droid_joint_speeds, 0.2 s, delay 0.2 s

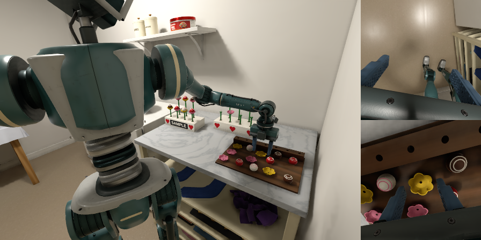R joints 52 40 127 95 -61 -84 -84, -18 -618 44, 0 1 -100, -89 -46 0, 55. L joints 83 58 -74 97 -93 100 -142, 473 317 269, 0 0 -100, 0 -100 0, 110. Torso joints 488. Base. Camera -513 -33 508, 87 -32 -38, -38 -92 -8

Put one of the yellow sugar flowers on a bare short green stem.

[-0.02, -0.01, 0.05, -0.02, 0.04, 0.04, -0.01, 0.52, 0.00, 0.00, 0.00, 0.00, 0.00, 0.00, 0.00, 0.00, 0.000, 0.000, 0.000, 0.00]
